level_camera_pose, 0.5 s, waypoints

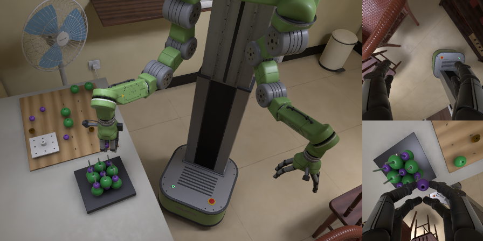R -192 992 748, 0 100 2, 2 -2 100, 20, tips 18 -17 147, 18 19 147, -18 8 144, -18 -9 143. L 524 1006 645, 0 100 0, -93 0 37, 126, tips 18 74 147, 18 -74 147, -18 -74 147, -18 74 147. Base. Camera 1993, 6 74 67, 100 -8 0
R452748437500600502502498600020t500500500i500500500m500500500r500500500 L631751411500600500407500537126t500500500i500500500m500500500r500500500 B500500500

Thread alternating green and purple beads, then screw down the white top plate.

R458749424500600500499500600005t500507498i500490496r500501500
